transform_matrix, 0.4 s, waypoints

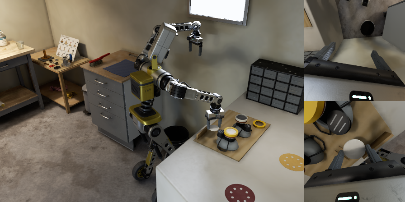R 183 -500 81, 0 0 -100, -96 29 0, 66. L 444 47 372, 0 0 -100, 0 100 0, 110. Base. Camera -898 -1608 1160, 43 75 -50, 86 -51 -4
right matrix: -0.292 -0.957 0.004 0.183 -0.957 0.292 -0.002 -0.500 0.000 -0.005 -1.000 0.081; gripper: 0.066
left matrix: -1.000 -0.001 0.001 0.444 -0.001 1.000 0.000 0.047 -0.001 0.000 -1.000 0.372; gripper: 0.110
base: 0.000 0.000 0.000

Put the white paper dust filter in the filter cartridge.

right matrix: -0.291 -0.957 0.002 0.313 -0.957 0.291 -0.002 -0.543 0.001 -0.002 -1.000 0.163; gripper: 0.065
left matrix: -1.000 -0.001 0.000 0.444 -0.001 1.000 0.000 0.047 0.000 0.000 -1.000 0.372
